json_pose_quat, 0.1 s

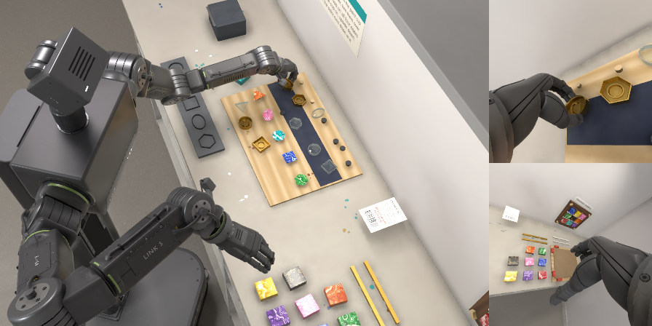R 474 -165 449, 0 0 -100, 100 0 0, 81, tips 13 -10 103, 18 89 104, 3 90 105, -11 90 102, -24 88 86. L 413 629 36, 0 0 -100, -54 -84 0, 32, tips 13 -17 105, 20 -61 105, 6 -61 106, -8 -34 51, -17 -33 46. Base. Camera 598 -602 1531, -14 51 -85, 97 24 -2
{"right": {"position": [0.474, -0.165, 0.449], "rotation": [0.000, -0.708, -0.707, 0.001], "gripper": 0.081, "thumb": [0.013, -0.010, 0.103], "index": [0.018, 0.089, 0.104], "middle": [0.003, 0.090, 0.105], "ring": [-0.011, 0.090, 0.102], "little": [-0.024, 0.088, 0.086]}, "left": {"position": [0.413, 0.629, 0.036], "rotation": [0.000, 0.960, -0.280, 0.002], "gripper": 0.032, "thumb": [0.013, -0.017, 0.105], "index": [0.020, -0.061, 0.105], "middle": [0.006, -0.061, 0.106], "ring": [-0.008, -0.034, 0.051], "little": [-0.017, -0.033, 0.046]}, "base": [0.000, 0.000, 0.000]}

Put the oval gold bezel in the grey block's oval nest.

{"right": {"rotation": [0.001, -0.708, -0.707, 0.001]}, "left": {"position": [0.388, 0.607, 0.065], "rotation": [0.001, 0.954, -0.299, 0.001], "gripper": 0.017, "thumb": [0.014, -0.030, 0.102], "index": [0.019, -0.055, 0.104], "middle": [0.005, -0.055, 0.104], "ring": [-0.008, -0.034, 0.050], "little": [-0.017, -0.033, 0.045]}}
